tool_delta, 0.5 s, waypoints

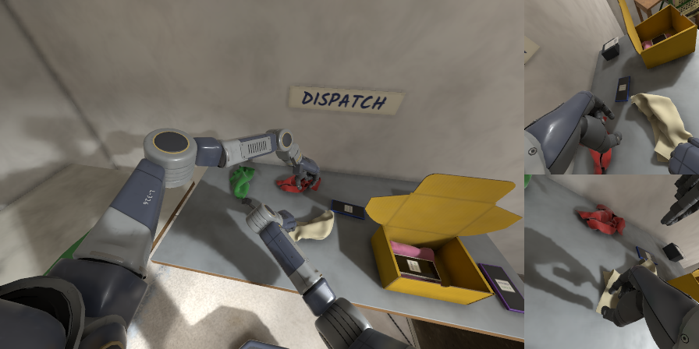R 69 657 400, 0 100 0, 72 0 69, 15, tips 15 26 125, 15 68 126, 6 44 75, -10 40 66, -22 39 59. L 162 507 494, 0 100 0, -97 0 -23, 15, tips 15 -26 124, 15 -68 126, 7 -43 74, -10 -41 66, -22 -39 60. Base. Head 10 42. Camera 683, 0 67 74, 100 0 0

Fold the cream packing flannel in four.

R500501513500500500501t500501500i500500500m500499500r500500500l501500501 L500500500t500500500i500500500m500500500r500500500l500500500
